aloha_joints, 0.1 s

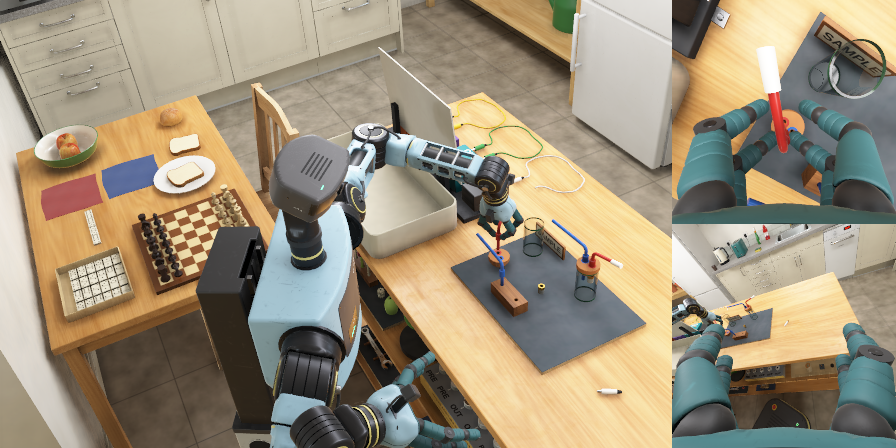R joints -16 57 82 134 -57 90 -74, 307 -320 452, 70 59 -40, 50 -80 -32, 112, tips 19 -66 131, 19 66 131, -19 66 131, -19 -66 131. L joints 25 84 -33 108 -112 83 -5, 429 476 104, 12 23 -97, 88 -47 0, 28, tips 19 22 131, 19 -22 131, -19 -12 129, -19 12 129. Torso joints 751. Base. Camera 353 -1015 1394, -18 75 -64, 98 12 -13
[0.439, 1.474, -0.577, 1.887, -1.963, 1.445, -0.086, 0.25, 0.019, 0.022, 0.131, 0.019, -0.022, 0.131, -0.019, -0.012, 0.129, -0.019, 0.012, 0.129, -0.271, 0.995, 1.439, 2.335, -0.994, 1.575, -1.296, 1.00, 0.019, -0.066, 0.131, 0.019, 0.066, 0.131, -0.019, 0.066, 0.131, -0.019, -0.066, 0.131, 0.751, 0.000, 0.000, 0.000]

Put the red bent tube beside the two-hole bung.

[0.429, 1.480, -0.583, 1.890, -1.969, 1.428, -0.070, 0.25, 0.019, 0.022, 0.131, 0.019, -0.022, 0.131, -0.019, 0.009, 0.119, -0.019, -0.009, 0.119, -0.271, 0.995, 1.440, 2.335, -0.993, 1.576, -1.295, 1.00, 0.019, -0.066, 0.131, 0.019, 0.066, 0.131, -0.019, 0.066, 0.131, -0.019, -0.066, 0.131, 0.751, 0.000, 0.000, 0.000]
